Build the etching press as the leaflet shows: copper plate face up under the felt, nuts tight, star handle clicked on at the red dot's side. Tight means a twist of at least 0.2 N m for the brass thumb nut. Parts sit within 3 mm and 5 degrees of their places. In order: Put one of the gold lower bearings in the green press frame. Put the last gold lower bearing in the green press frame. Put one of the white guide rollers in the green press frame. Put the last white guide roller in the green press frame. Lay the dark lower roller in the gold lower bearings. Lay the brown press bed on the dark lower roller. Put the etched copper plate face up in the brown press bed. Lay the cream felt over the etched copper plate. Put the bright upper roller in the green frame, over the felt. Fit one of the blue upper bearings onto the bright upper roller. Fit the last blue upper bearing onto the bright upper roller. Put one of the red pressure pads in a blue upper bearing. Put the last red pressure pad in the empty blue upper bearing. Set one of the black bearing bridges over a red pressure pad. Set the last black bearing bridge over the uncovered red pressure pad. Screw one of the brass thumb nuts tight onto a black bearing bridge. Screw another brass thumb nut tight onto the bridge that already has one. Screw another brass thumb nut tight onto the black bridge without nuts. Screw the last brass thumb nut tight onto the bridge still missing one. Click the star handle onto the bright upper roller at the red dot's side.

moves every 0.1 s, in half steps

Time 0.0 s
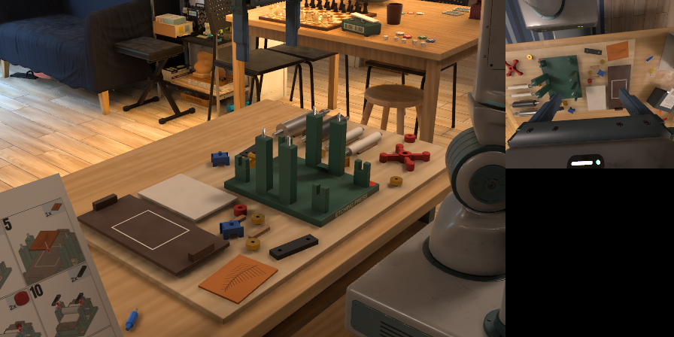C525 R506570505501600500432500426110e591518483

R500502500500500500460
R508510513498500498460
R520520533493502493460
R535536561486504488466
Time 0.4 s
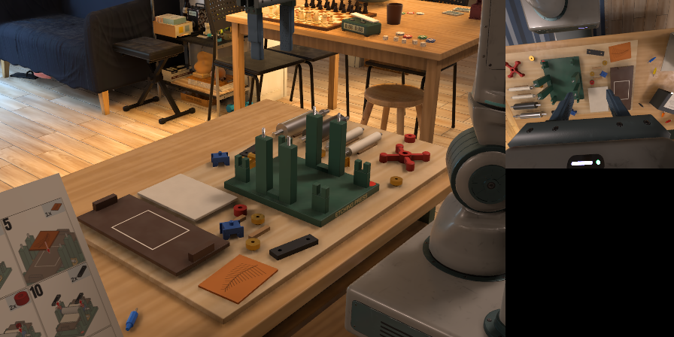C525 R508572508502600498432500427061e591518483

R547548583479506483500
R556556600474508480500
R561558605474508478500
R561560607474508478500
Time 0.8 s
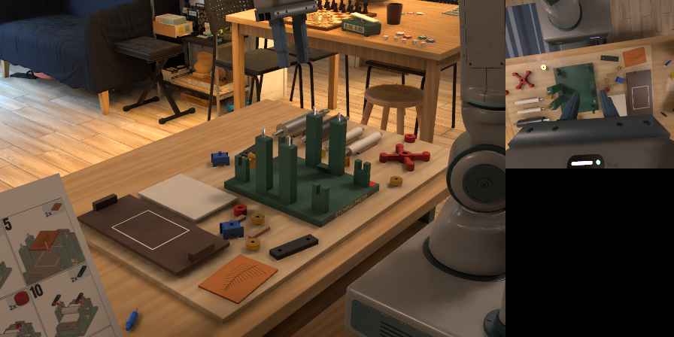C525 R520583529516596479428497431037e582519488

R561560607476506478500
R561560609476506476500
R561558609476506476500
R561558609476508476500
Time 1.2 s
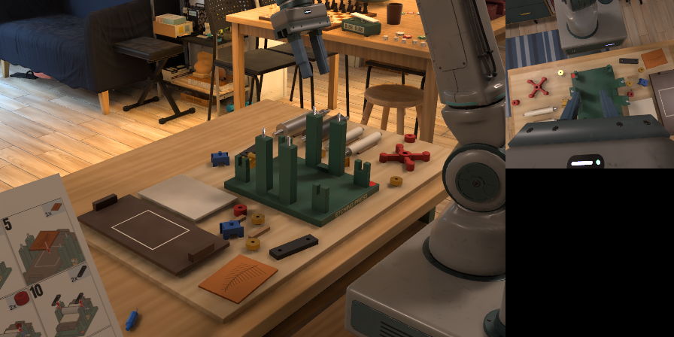C525 R532594550530587461424497435037e566524501

R563558607476506476500
R560558603478506477500
R555560598480504477500
R543568576485504482500
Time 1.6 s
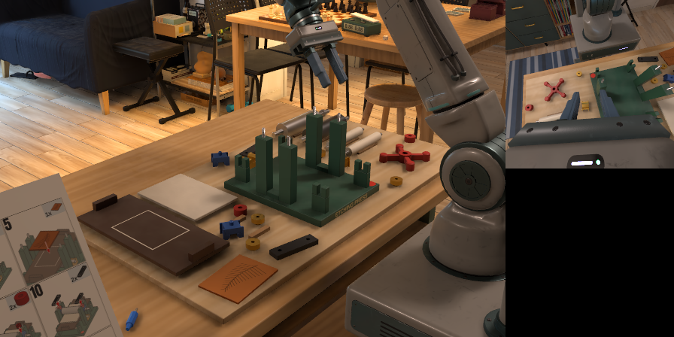C525 R542604569539576448421498438037e553536522

R526582546490502490500
R513592518495500495500
R505598505
R500602500e474530517
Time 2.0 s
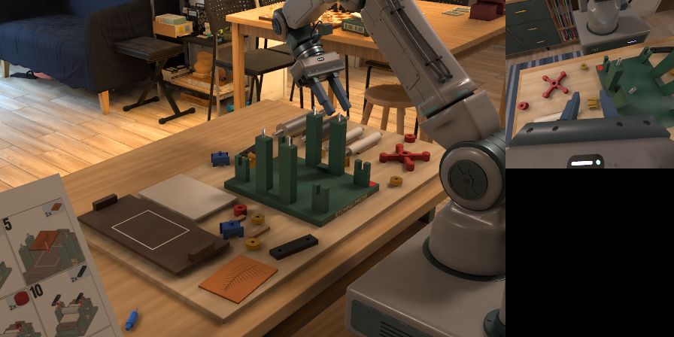C525 R546624575543571444421499439037e548546532

R500600500
R498586498
R500564500
R500536500
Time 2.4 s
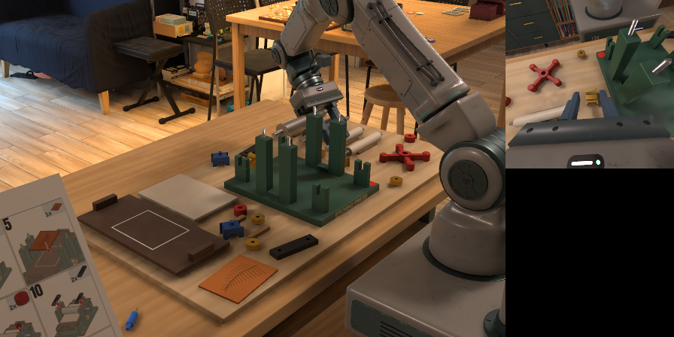C525 R546638575543571444421500439037e543552536

R500516500
hold
hold
R500504498
R497518496502502502500
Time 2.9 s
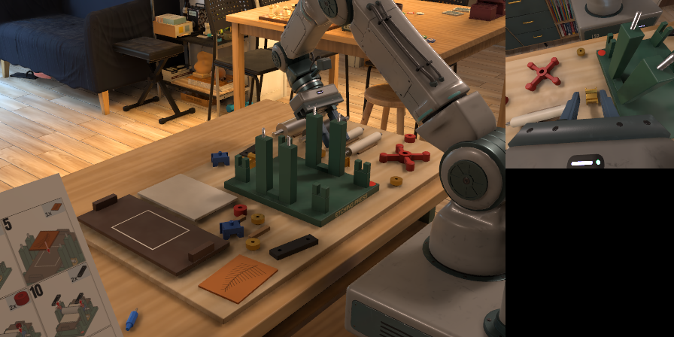C525 R546640575543571444421500439037e543553537

R495534497
R497542496
R500540500
R500528500
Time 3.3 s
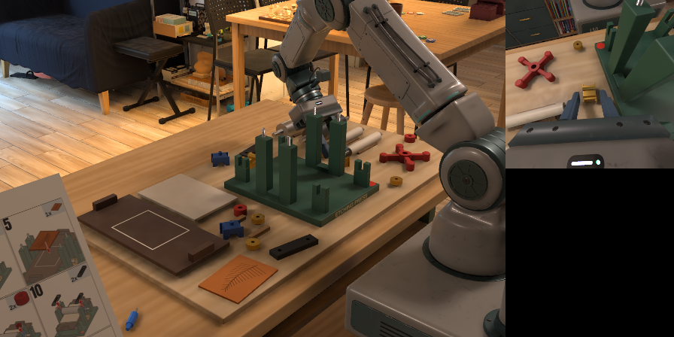C525 R546647574542572444420500439037e541555538

R500520500
hold
R500506500
hold
hold
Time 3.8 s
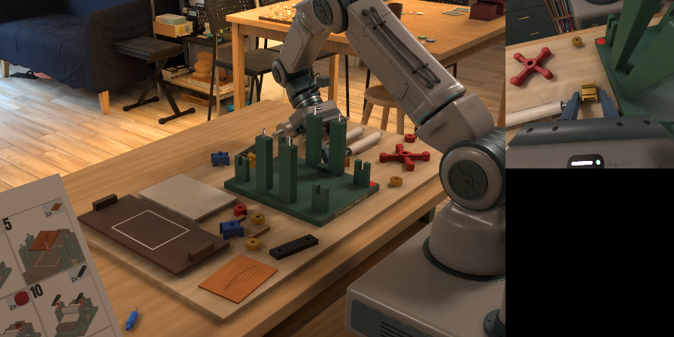C525 R546649574542572445420500439037e541557539

hold
R500502500502500500463
hold
R500502500500500500500
hold
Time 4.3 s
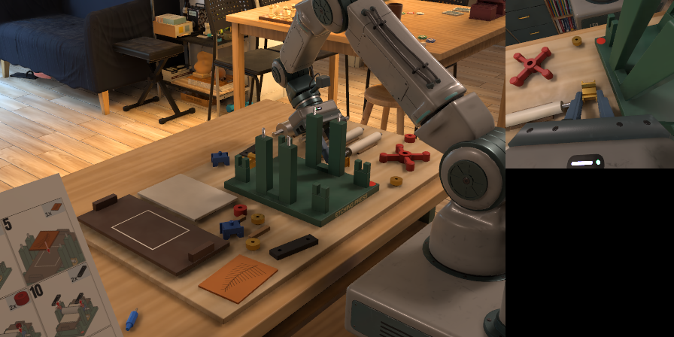C525 R546649574542572445420500439027e541556539

hold
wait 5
R500480500
R500454500
R502426500
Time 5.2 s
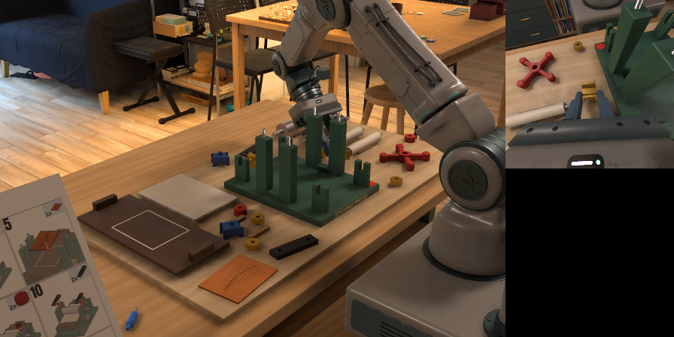C525 R546643574542572445420500439027e542554537

R502414500
R500406500
R498406498
R494410491500498498500
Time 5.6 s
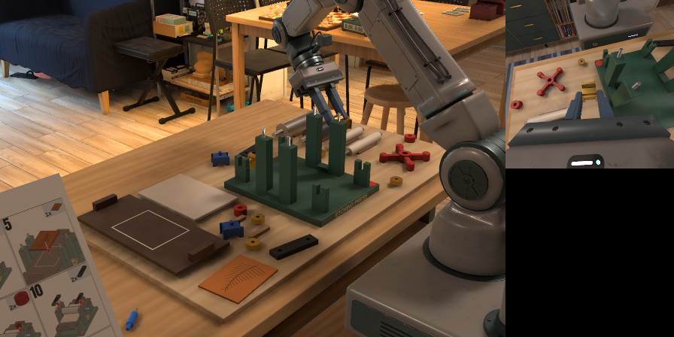C525 R545625574542572445420500439027e546546532

R488414480500494498500
R472418458500486500500
R460430442500478500500
R455466437498478500500e494472442
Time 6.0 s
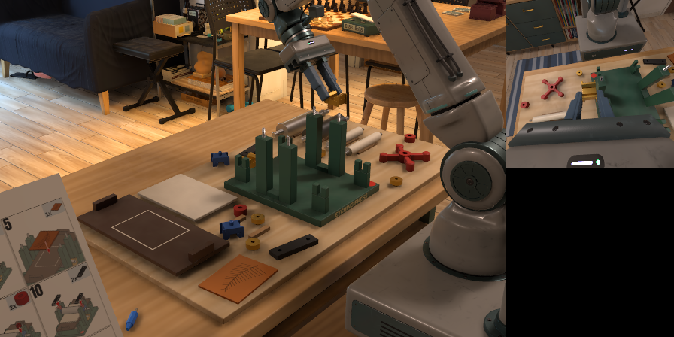C525 R541610567546573449426500433027e549539523

R463504448498482498500
R479532471498490498500
R492536489
R500526500
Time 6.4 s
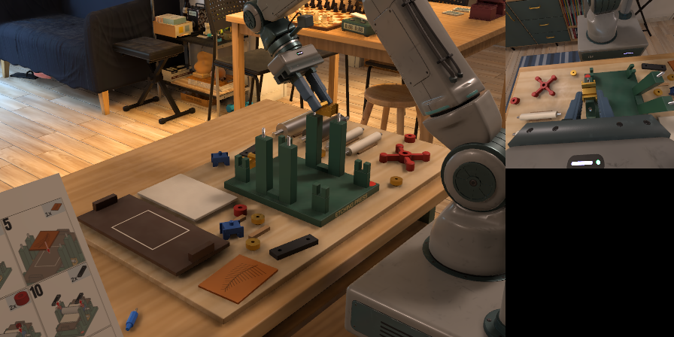C525 R536614560551572453432500427027e546538518

hold
hold
R500502500
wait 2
R500504502502500502500
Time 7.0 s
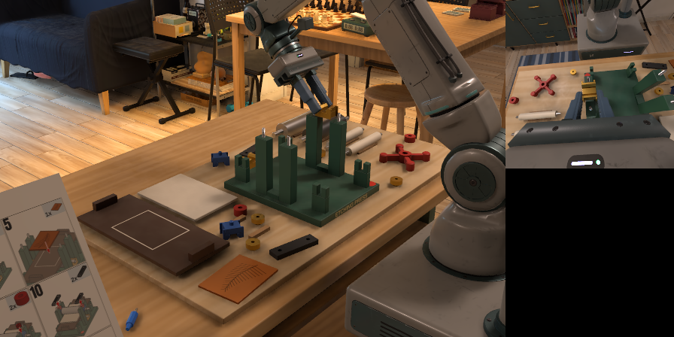C525 R536615560551572453432500427027e546538518

R498506502
R498506502
R500508500
R500510500
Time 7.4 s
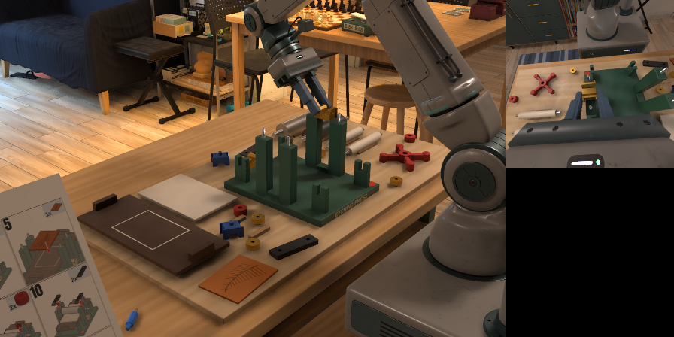C525 R536616560550573454432500427027e546538518

R500510500
R500510500
R500508500
hold
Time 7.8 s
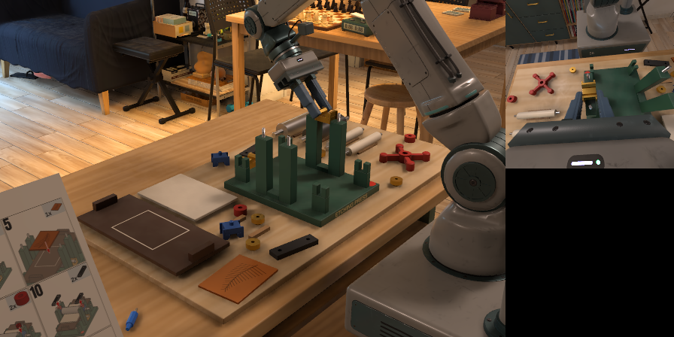C525 R536617560550573454432500427027e546539519

hold
hold
R500524500
R500546500
R500564502
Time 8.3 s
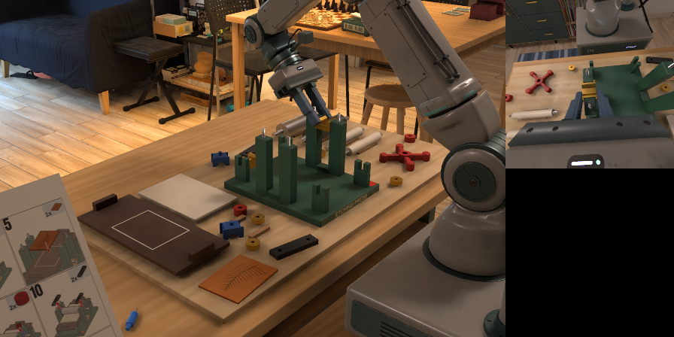C525 R536623560550573453432500427027e544540520

R500568502
R500572500
R500568500
R500552500
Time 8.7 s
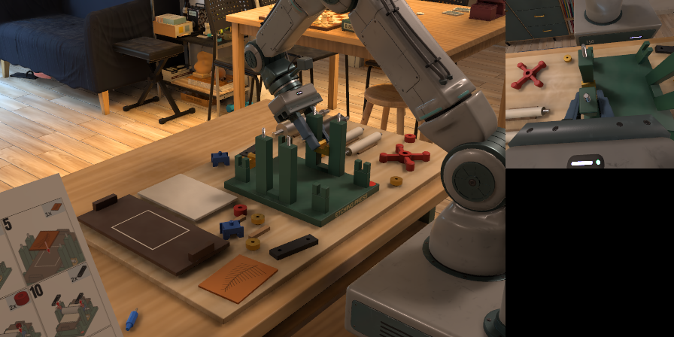C525 R536636560550573453432500427027e540545523

R500538500
R500526500
R500522502
R500518502
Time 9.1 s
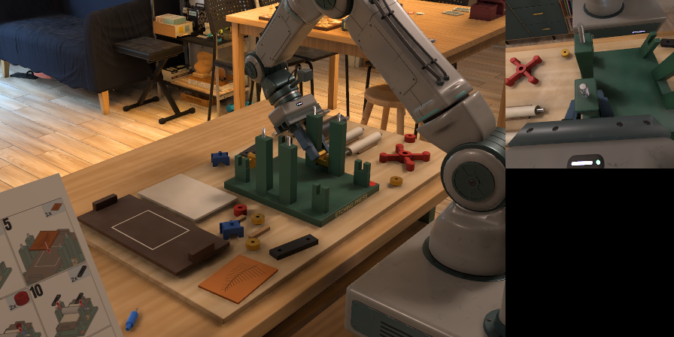C525 R536641560550573454432500427027e539547525

R500514502
R500510502
R500508502
hold
